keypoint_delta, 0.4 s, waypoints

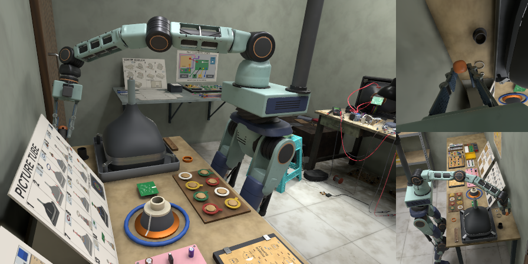R -486 351 885, -6 93 -36, 89 21 40, 32. Base. Camera 480, 2 34 94, 100 -6 0

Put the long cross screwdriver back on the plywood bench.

R492543494476513563467511560
